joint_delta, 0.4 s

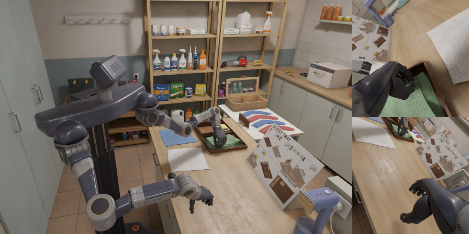R joints 13 75 -84 71 92 -58 -31, 506 82 114, 0 0 -100, 12 99 0, 68, tips 15 5 124, 21 88 125, 4 88 125, -13 88 122, -27 87 110. L joints 75 60 9 32 24 -101 -106, 279 683 32, -6 3 -100, -86 50 7, 7, tips 17 -41 121, 21 -62 124, 4 -64 124, -13 -63 122, -28 -64 110. Torso joints 621. Base. Camera 872 -571 927, -54 71 -45, 79 61 1

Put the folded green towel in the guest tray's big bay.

R500500500501500500500501t500500500i500500500m500500500r500500500l499503499 L497503502525501475514508t499507503i500498501m500499501r500504499l500501500
